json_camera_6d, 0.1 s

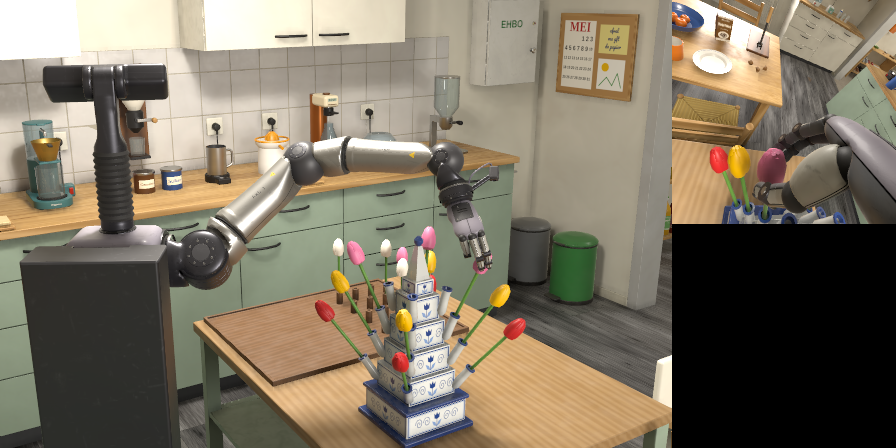R 274 67 1448, 30 88 38, 0 39 -92, 32, tips 13 14 105, 20 59 105, 6 60 105, -9 35 50. Base. Camera 833, -1 -96 -28
{"arm": {"position": [0.274, 0.067, 1.448], "rotation": [0.953, -0.279, -0.120, 0.000, 0.394, -0.919], "gripper": 0.032, "thumb": [0.013, 0.014, 0.105], "index": [0.020, 0.059, 0.105], "middle": [0.006, 0.060, 0.105], "ring": [-0.009, 0.035, 0.050]}, "base": [0.000, 0.000, 0.000]}

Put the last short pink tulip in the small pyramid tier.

{"arm": {"position": [0.282, 0.044, 1.441], "rotation": [0.952, -0.280, -0.120, 0.000, 0.393, -0.919], "gripper": 0.051, "thumb": [0.013, 0.008, 0.105], "index": [0.020, 0.071, 0.105], "middle": [0.006, 0.071, 0.106], "ring": [-0.009, 0.034, 0.053]}, "base": [0.000, 0.000, 0.000]}
